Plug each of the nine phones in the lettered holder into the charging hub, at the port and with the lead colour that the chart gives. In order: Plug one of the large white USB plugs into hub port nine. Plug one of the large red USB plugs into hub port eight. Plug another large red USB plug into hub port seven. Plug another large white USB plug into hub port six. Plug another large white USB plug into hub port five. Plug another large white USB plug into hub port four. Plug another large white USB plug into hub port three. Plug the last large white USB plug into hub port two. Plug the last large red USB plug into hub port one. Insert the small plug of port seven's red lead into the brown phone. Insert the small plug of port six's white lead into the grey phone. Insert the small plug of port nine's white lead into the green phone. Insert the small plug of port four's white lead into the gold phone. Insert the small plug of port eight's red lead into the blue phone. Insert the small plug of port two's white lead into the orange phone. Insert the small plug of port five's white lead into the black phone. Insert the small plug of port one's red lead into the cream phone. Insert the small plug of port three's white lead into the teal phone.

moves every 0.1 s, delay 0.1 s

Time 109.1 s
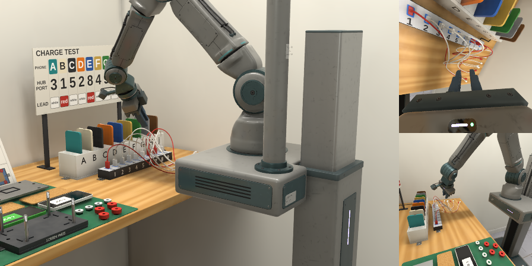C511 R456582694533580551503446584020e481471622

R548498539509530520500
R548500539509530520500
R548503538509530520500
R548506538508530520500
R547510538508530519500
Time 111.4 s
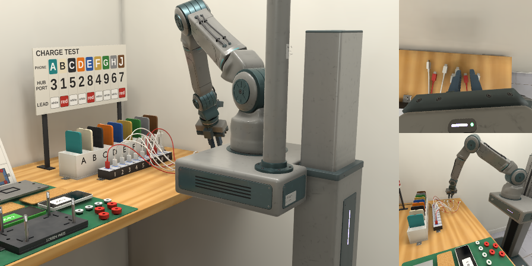C511 R520617743522588541590499456020e496494668

R497507494511499495500
R494511489516499492500
R494511489520499491500
R495510493518499492500
R498509497513499494500
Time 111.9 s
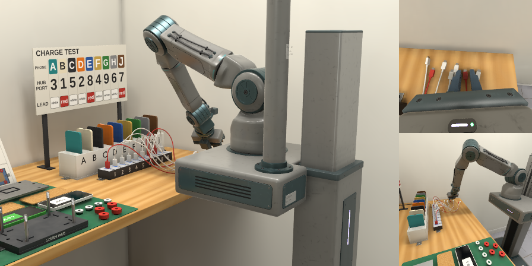C511 R518622739529574561590499457020e473508657

R501508501
R503507502502500498500
R502505503501500499500
hold
hold
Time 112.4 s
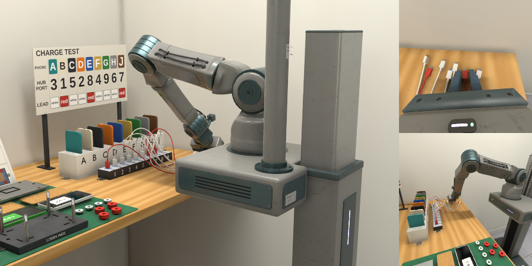C511 R518625740532567567590499457020e463522650

R500501501500500500480
Re499502499
hold
hold
hold
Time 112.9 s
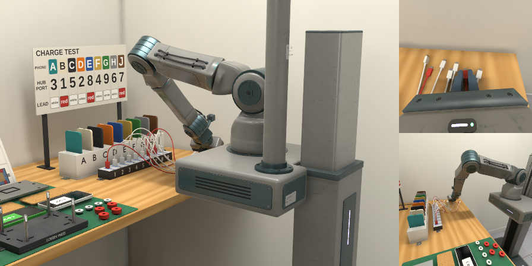C511 R518625740532567567591499458011e462523650

hold
R500496500
R500491501499499499500
R498480502497497496500
R496471502493494493500
R491463503488491488500
R488459504484487483500
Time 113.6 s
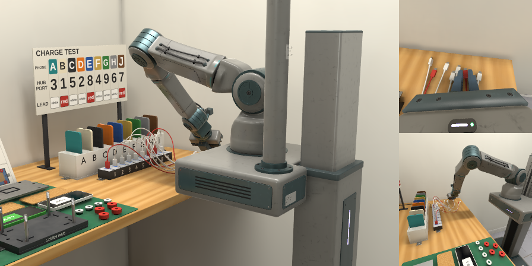C511 R517618740533568565592493462011e464515649

R484457506480483479500
R480455506478481478500
R476452505477480477500
R471451501477478478500
R466454495478476478500e524468497
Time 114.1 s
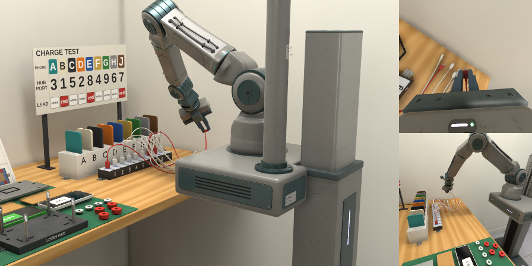C511 R508595743541576551588452500011e475493647

R464459491479475479500e517476495
R461468491480473480500
R460476493481472481500
R462483499483470482500
R463489505483469483500
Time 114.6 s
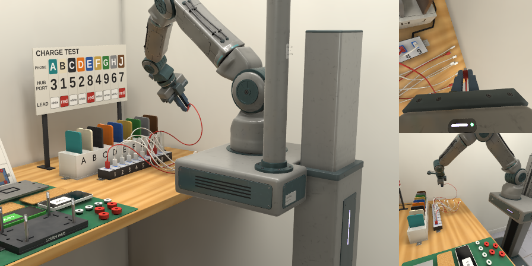C511 R489576740548576543552436556011e483482644

R466494511483467482500
R469497516483466482500
R471499518483465482500
R474500518484465482500
R475502517485465481500
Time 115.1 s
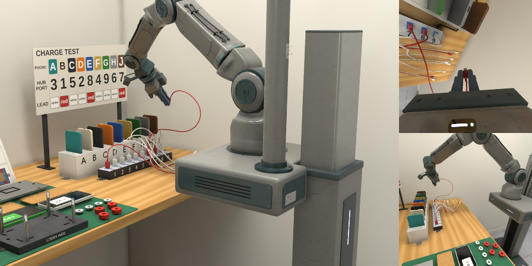C511 R471572746546575547489452587011e483486650

R476503516485466481500
R477506516486468481500
R478509517487470483500
R479512515490475486500
R481513513493482490500
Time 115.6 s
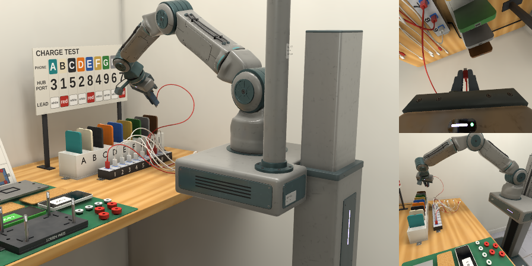C511 R460574753542574552435485574011e482496658

R486512510496490494500
R491508507499495497500
R496504503
hold
hold
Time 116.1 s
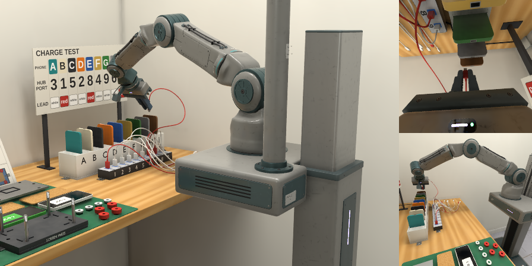C511 R453580759539574555418501557011e480504662

hold
hold
hold
hold
R500501506499500500500
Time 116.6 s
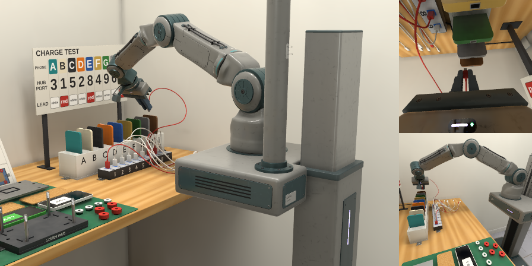C511 R453580759539574555418501557011e480504662

R500503512499500501500
R501505518499500501500
R501506519
R500506515
R499507510
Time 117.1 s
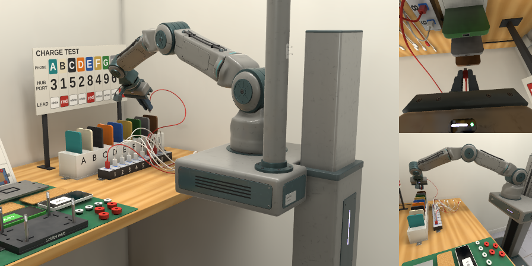C511 R453581765539575554418501558011e481512666

R500506505
R501506501
R500507500
R500509499
R500511500499500501500
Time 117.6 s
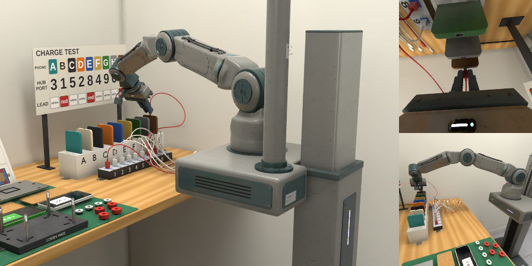C511 R453584768539574554418500558011e481516668

R500512500
R500511500
hold
hold
hold
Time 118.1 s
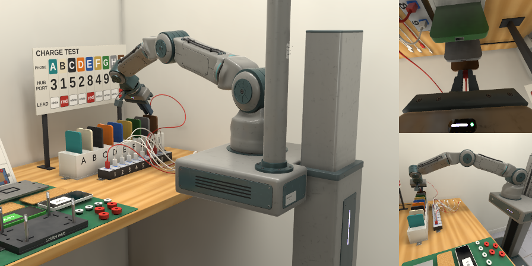C511 R453586768538574555418500557011e481517668

hold
R500504499
R500500499
R500500500499500500500
R500500500499500500510
hold
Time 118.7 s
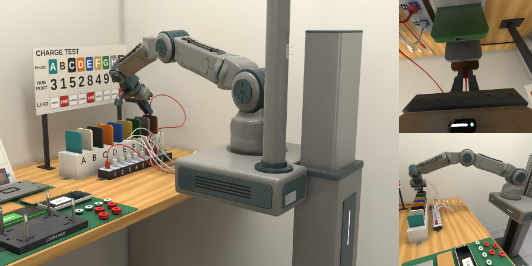C511 R453586768538575554418500557011e481517668

hold
hold
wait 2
R499496497
R498491494500501500500
R497481488500505502500
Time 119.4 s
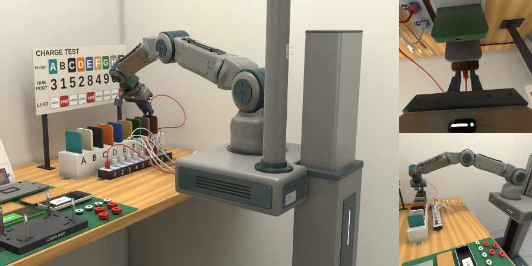C511 R453586767538575554418501557021e481516668

R499472482500511503500
R505464478501520505500
R513461477502528506500
R526464479503534507500
R538470481504538507500
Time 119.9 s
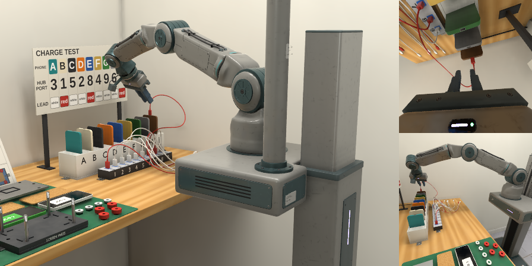C511 R454571758546577544436494577021e481509665

R549479484505540507500
R553488485507539507500
R556496487509539506500
R557502487511539505500
R556509489513538505500
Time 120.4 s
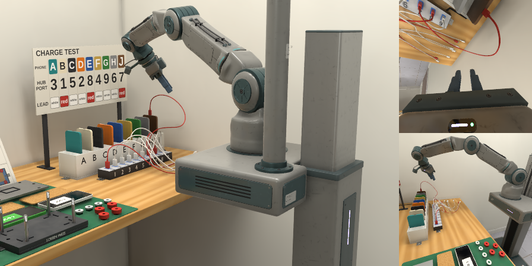C511 R478561750556581518499479598021e489498665

R553515491515537506500
R550521492517536507500
R547527494518536507500
R543533495520535507500
R539536497521534508500
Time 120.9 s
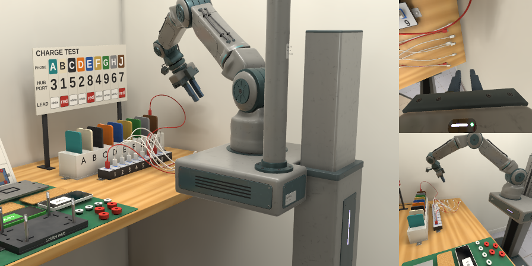C511 R505570745554584504561458568021e498489665

R534538498523533509500
R529540500523532509500
R522543501523531510500
R516544503524530510500
R507543506525529511500
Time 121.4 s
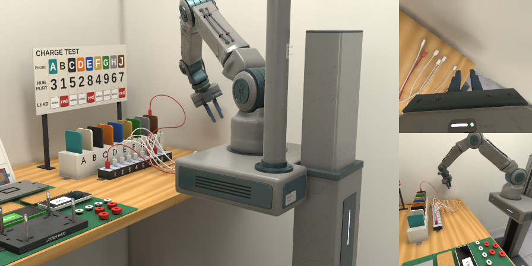C511 R522591744543590510590456503021e499488666

R497541509525529512500
R486537514524528513500
R478533518522525513500
R474526520517519511500
R475519519511512508500
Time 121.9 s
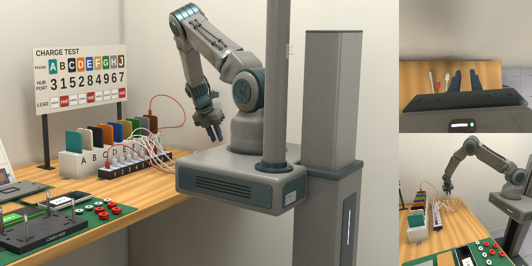C511 R519611750534589529582487444021e491500668

R481511514506506504500
R487506508
R493502504501500500500
hold
hold
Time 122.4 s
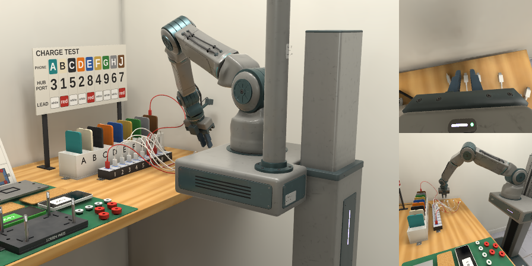C511 R510617756532588535575499434021e486508669

hold
hold
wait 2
R499503498504500497500
R497507495509500493500
R493511492514500488500
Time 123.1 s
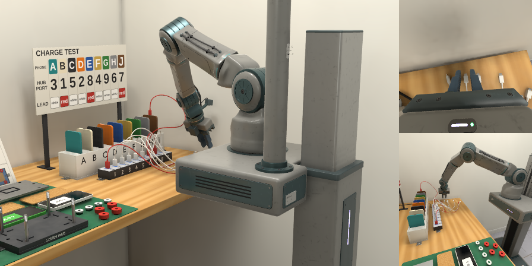C511 R511617756533587537575499434021e484509668

R491511492516499486500
R493511495514499487500
R497510498511499491500
R502509501
R504507502502500498500
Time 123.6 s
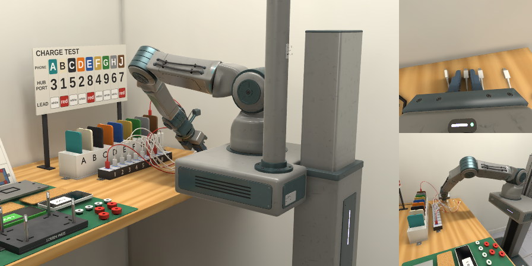C511 R507623754548567556576499435021e462530652

R503504503
R501503502
hold
R500501500500500500479
hold
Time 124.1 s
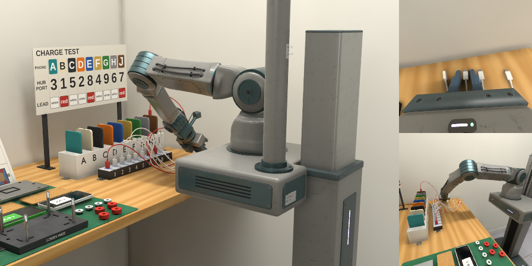C511 R508625754549567556576499435020e462534652

R501501499
hold
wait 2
R501497499
R503492498499499499500
R507482495496497497500
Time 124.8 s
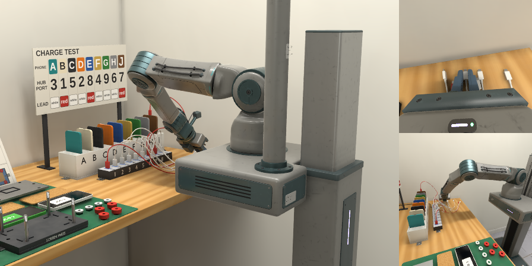C511 R509624754549566556576499435011e461534651

R513474490491494494500
R522466482485489489500
R527461476480484486500
R525456473476481484500
R518452473474480483500
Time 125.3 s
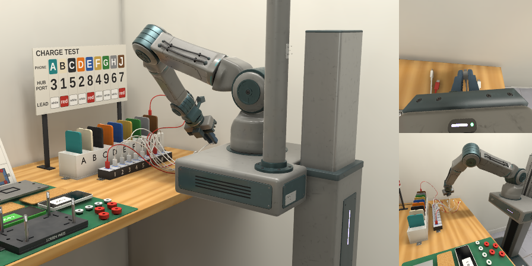C511 R518608746550571550584472454011e466514651

R504449475475479484500
R490447478476479485500
R475450482478478485500
R463456486479477485500
R453465489480475485500
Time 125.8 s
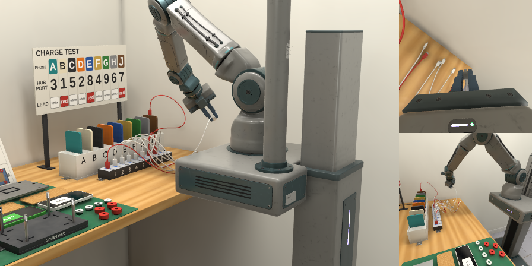C511 R516585735553575539581442501011e478486644

R447473491480473485500
R444481494480470485500
R444487497481468485500
R448492500482467485500
R451494503482467485500
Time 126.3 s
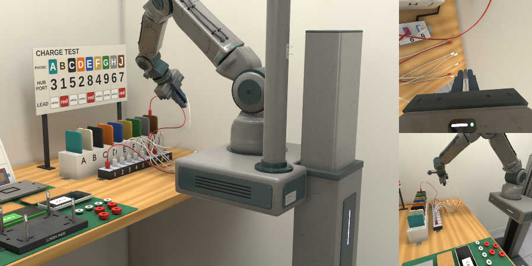C511 R487572731553574540543435563011e481479638

R455496507482466484500
R459499510482465484500
R463501514482464483500
R465503516483464483500
R468505518484465483500
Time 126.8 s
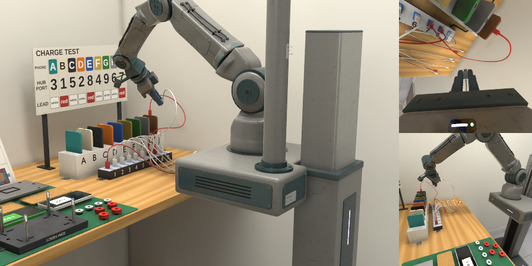C511 R465571736548574547477459588011e479484642

R471507518485466483500
R474509518486468484500
R475512518488471485500
R478515516491477488500
R481515513494484492500
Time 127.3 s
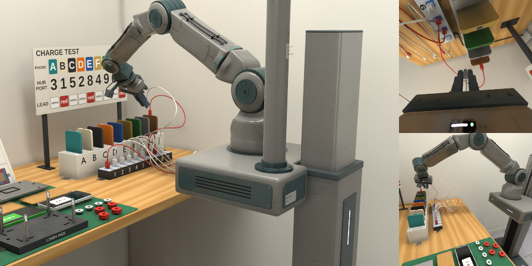C511 R452575744542574553428491569011e478494651

R486512509497491496500
R492508506
R496504503
hold
hold
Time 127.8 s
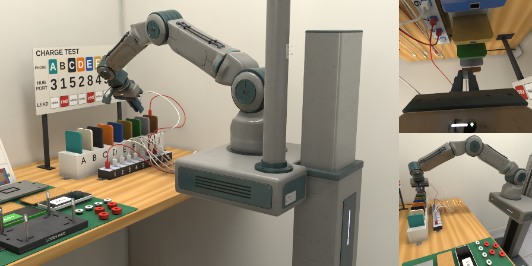C511 R445580749539574555418501557011e475502655

R500500499
hold
R500500500
hold
hold
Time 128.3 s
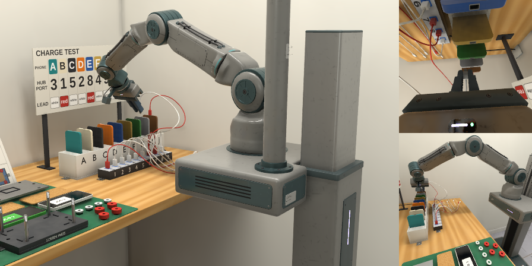C511 R445580749539574555418500558011e475502655

hold
R500501506
R501503512499500501500
R501505517
R501506519499500501500
R500506515
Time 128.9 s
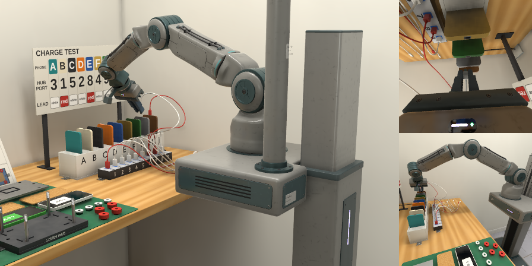C511 R446582754538575554418500558011e476506658

R500507510
R500507504
R500506502
R500507500
R500509500
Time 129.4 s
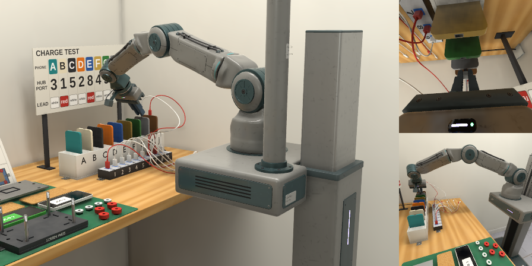C511 R446585758538575554418500558011e476512662

R500510499499500500500
R500513500
R500512500
hold
hold
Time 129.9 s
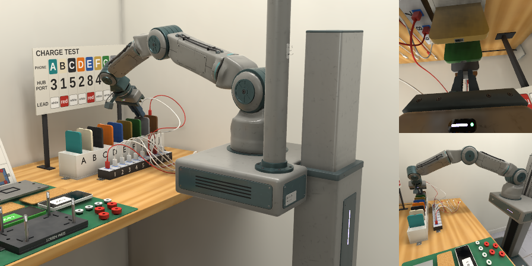C511 R446587758539575554418500558011e476513662

hold
R500504500
R500501500
R500500500
R500500500499500501510
hold
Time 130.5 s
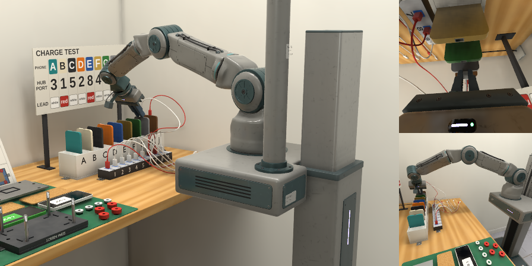C511 R446587758538575554418501558011e476513662

hold
hold
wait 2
R499496498
R498491494501500500500
R497482488503503503500
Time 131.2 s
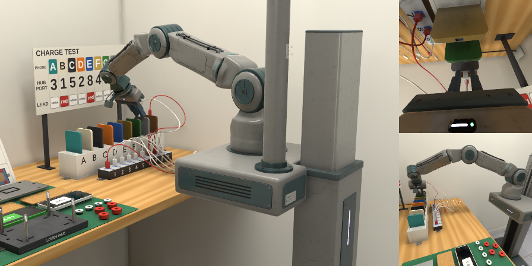C511 R445586757538576553418500558021e476512662

R498473484505507507500
R504463482508512514500
R512459482511517520500
R526460484513522524500
R537467488514525526494
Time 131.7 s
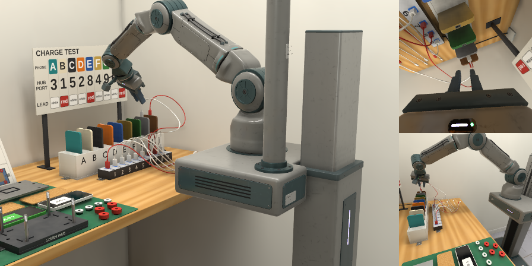C511 R448569749531576557434474570021e479494653

R549477492514526528500
R555487495514526528500
R560495497513526527500
R560501497511526527500
R560507499510527526500
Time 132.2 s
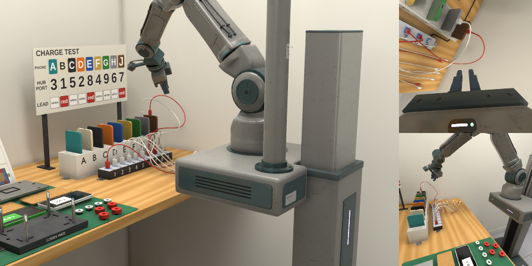C511 R471561745523574563486438577015e490472639

R560512500509527526500
R557520502508528525500
R555526503507528525500
R551534505505528524500
R547540506504528523500
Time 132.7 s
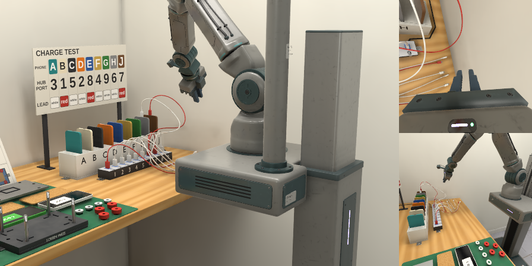C511 R502569745520573565551436557015e491471638

R541545507503529522500
R534549507502530522500
R523552508501530522500
R512554510500530521500
R495550514500531520500
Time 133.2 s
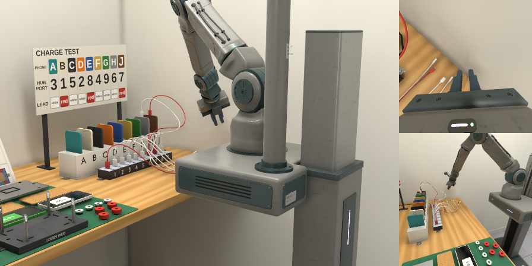C511 R522595749522579557594467509015e493482656

R481544518499532519500
R468535523499530517500
R462527525499526515500
R462519523499520511500
R468512520499514507500
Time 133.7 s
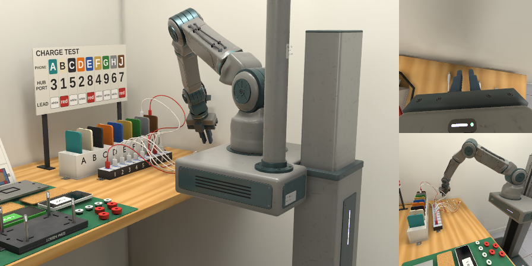C511 R511613759524586545593494463015e491502669

R478506515499507503500
R487504509500502501500
hold
R498500501
hold
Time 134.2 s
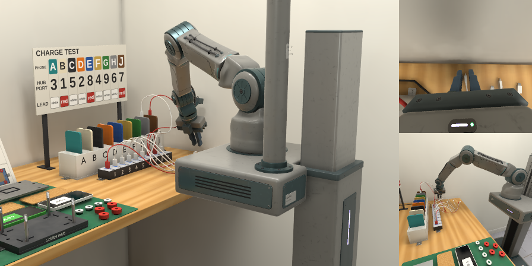C511 R501617766524588541587499451015e488512672

hold
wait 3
R499503497505500498500
R497507494510500495500
R494510489515500491500
R492511488519499489500
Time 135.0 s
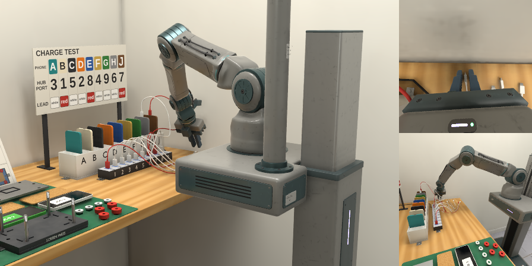C511 R500619765528583548587500451015e483514669

R493510491517499491500
R497509496512499493500
R502508502507500496500
R503508503
R501505503
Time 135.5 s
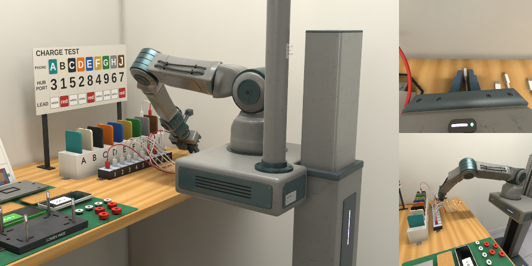C511 R498624762536567565588499452015e463532653

R502503501
hold
R500501500500500500485
hold
hold
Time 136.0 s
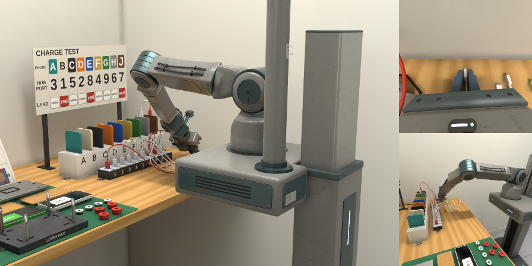C511 R498625762536566565588500452014e463534654

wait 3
R502497499
R504491498499501501500
R509483493498503504500
R517477487498505508500
R527474479496509514500
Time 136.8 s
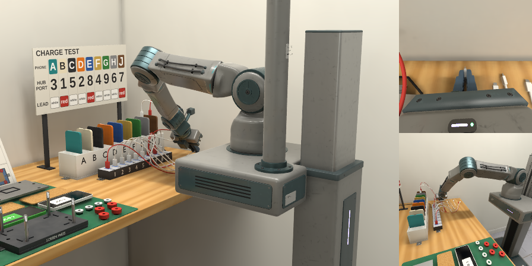C511 R500621761536568564587501450006e464529654

R534474473495513519500
R536472469493516522500
R533469466492518524500
R522460468492519524500
R510453472493520524500
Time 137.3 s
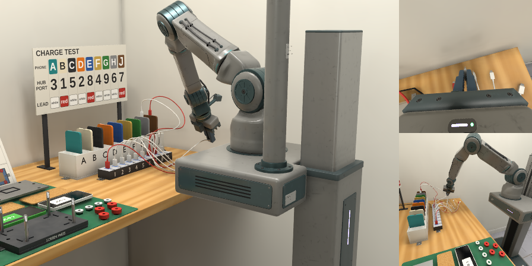C511 R516608747524583550569522431006e487493660

R494450476493520524500
R481450480493521523500
R467454484494521522500
R455460486495521522500
R445469488496521523500
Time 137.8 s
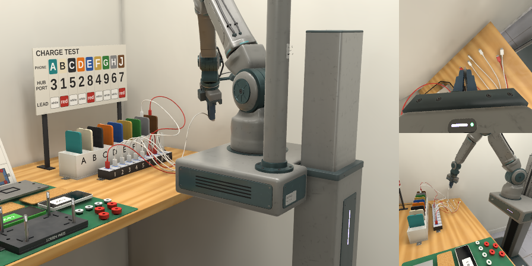C511 R512583735503593536527534410006e508469649

R441476491497521523500
R438483496497520524500
R436487503497520525500
R437493511496520527500
R439499518495519528500
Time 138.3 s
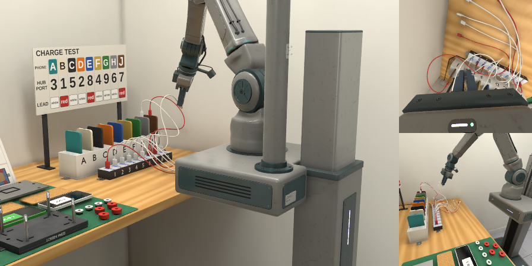C511 R485572732480592534483531406006e507465643

R444506525495517527500e508519532
R450511529496514525500
R460515526497511520500
R470516521498507514500
R481513514499504507500
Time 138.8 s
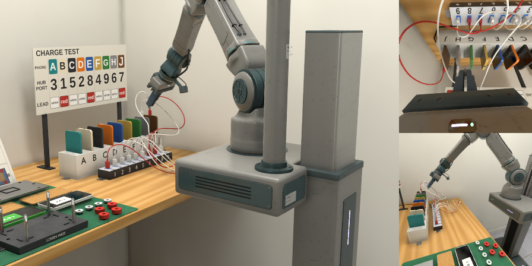C511 R454575743450578537445505416006e509474657

R490509508500501503500
R496504503
R500502501
hold
hold
